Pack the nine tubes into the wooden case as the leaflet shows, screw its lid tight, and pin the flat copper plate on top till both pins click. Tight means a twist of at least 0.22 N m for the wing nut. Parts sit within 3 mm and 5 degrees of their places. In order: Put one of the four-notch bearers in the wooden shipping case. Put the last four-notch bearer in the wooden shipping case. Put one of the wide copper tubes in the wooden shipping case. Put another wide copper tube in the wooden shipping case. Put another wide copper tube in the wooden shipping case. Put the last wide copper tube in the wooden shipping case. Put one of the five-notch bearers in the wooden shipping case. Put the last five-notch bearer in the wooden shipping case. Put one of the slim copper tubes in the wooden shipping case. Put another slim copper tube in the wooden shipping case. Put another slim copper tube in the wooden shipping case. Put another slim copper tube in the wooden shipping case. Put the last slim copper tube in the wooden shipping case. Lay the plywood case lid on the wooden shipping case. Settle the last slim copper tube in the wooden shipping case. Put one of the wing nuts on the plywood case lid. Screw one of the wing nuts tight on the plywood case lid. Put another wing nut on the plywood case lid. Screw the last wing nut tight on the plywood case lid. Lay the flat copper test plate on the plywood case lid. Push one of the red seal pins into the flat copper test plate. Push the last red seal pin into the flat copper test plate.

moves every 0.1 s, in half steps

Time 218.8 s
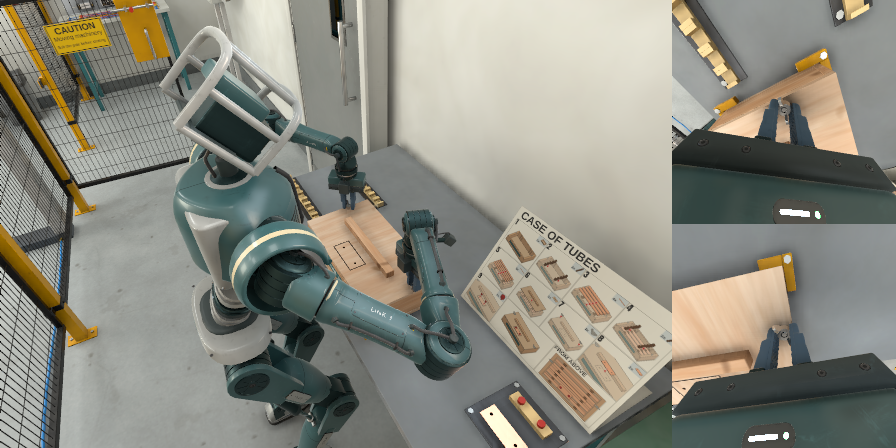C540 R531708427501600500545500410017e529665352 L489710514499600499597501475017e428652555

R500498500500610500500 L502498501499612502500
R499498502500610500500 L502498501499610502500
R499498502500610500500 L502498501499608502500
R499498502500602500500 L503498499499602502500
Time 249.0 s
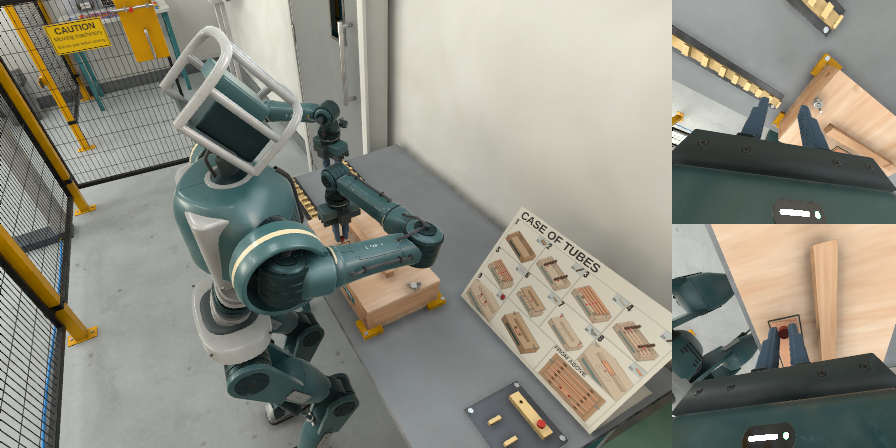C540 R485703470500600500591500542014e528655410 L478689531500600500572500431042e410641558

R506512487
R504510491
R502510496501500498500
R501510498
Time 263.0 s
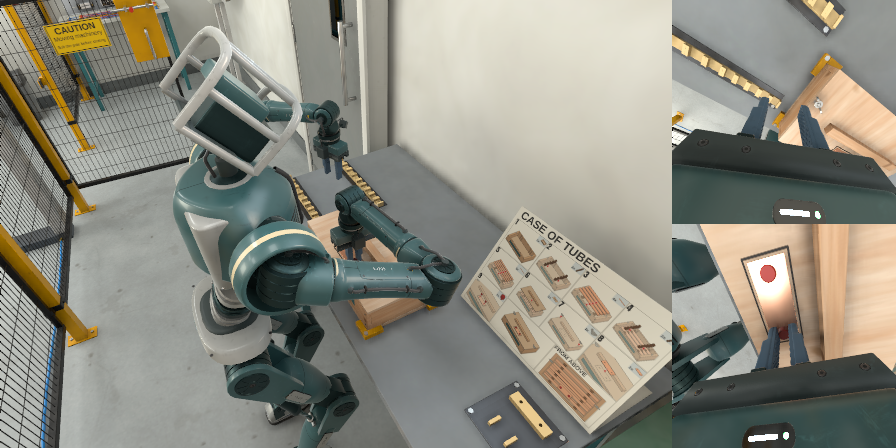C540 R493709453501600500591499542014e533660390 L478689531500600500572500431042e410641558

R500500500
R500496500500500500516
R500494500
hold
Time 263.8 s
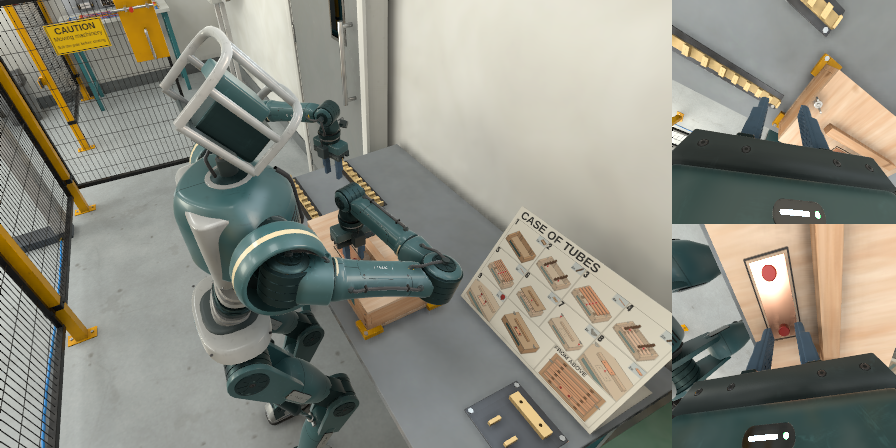C540 R493705452501600500591499542030e534659390 L479689531500600500572500431042e410641558

R500444500
R502428501e513440510
R502422501e512426512
R500426500e510432507
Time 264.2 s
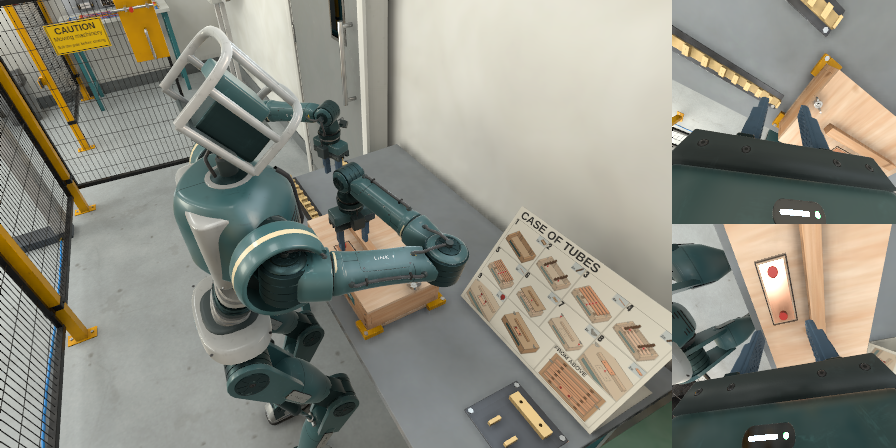C540 R493692453501600501591499542058e536648392 L479689531500600500572500431042e410641558

R501444498e505444502
R502462501e504450500
R500482500 Le500496500
hold
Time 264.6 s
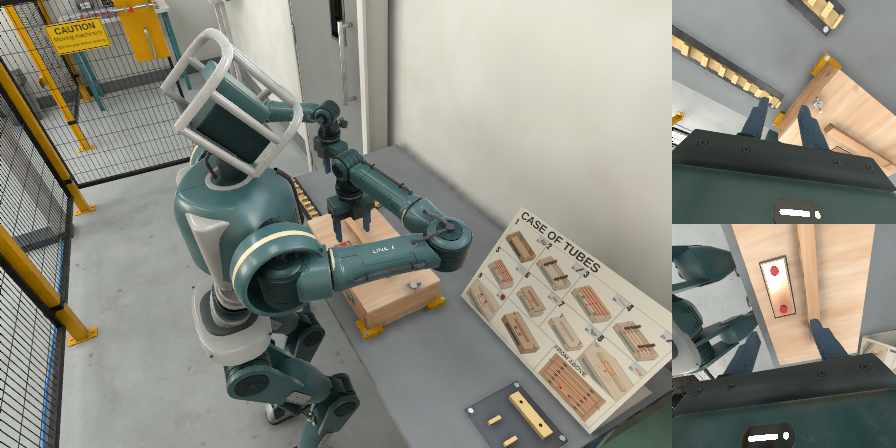C540 R493682453501600501591499542070e537638392 L479688531500600500572500431042e410642559

hold
hold
hold
hold
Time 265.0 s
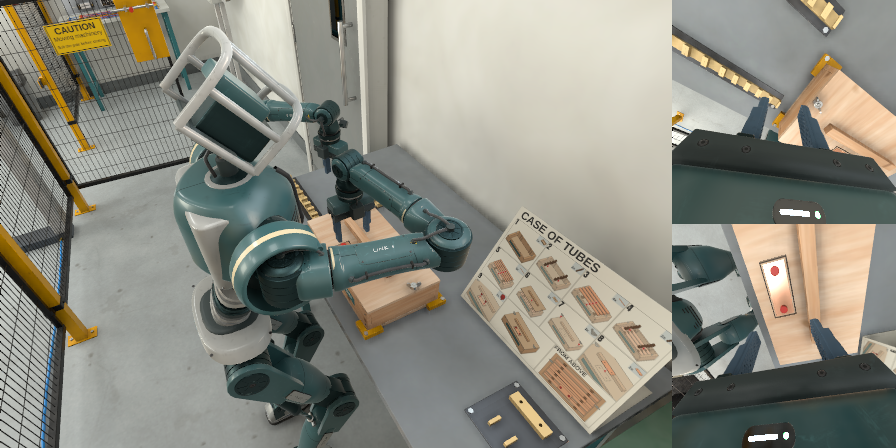C540 R493683453500600501591499542070e537638392 L479689531500600500572500431042e410641559

hold
hold
hold
hold
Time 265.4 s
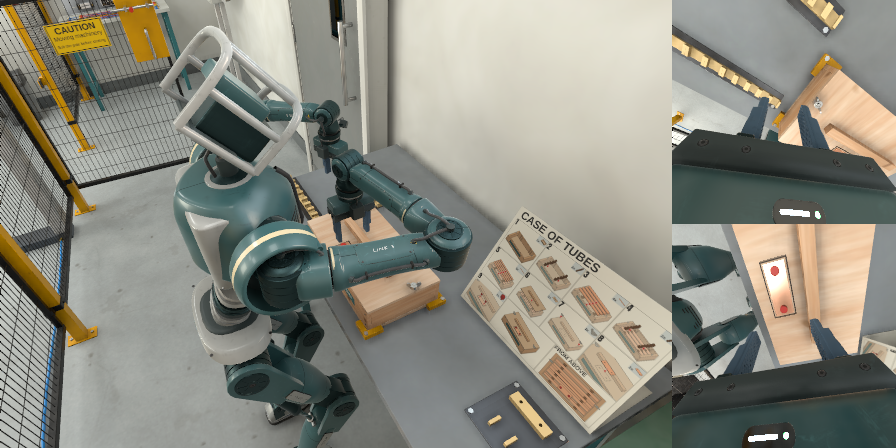C540 R493683453500600501591499542070e537638392 L479689531500600500572500431042e410641559

done
